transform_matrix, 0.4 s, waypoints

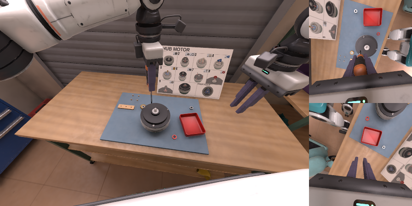R 342 -353 210, 0 1 -100, 100 7 0, 20. L 475 -43 242, 0 0 -100, -99 -11 -1, 29. Base. Head -8 49. Camera 147 -11 510, 65 -9 -75, -14 -99 0
right matrix: -0.075 0.997 0.000 0.342 0.997 0.075 0.005 -0.353 0.005 0.000 -1.000 0.210; gripper: 0.020
left matrix: 0.108 -0.994 0.005 0.475 -0.994 -0.108 0.002 -0.043 -0.001 -0.005 -1.000 0.242; gripper: 0.029
base: 0.000 0.000 0.000
head: -0.143 0.855

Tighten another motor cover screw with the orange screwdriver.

left matrix: 0.782 -0.623 0.005 0.468 -0.623 -0.782 0.001 -0.066 0.003 -0.004 -1.000 0.244; gripper: 0.000
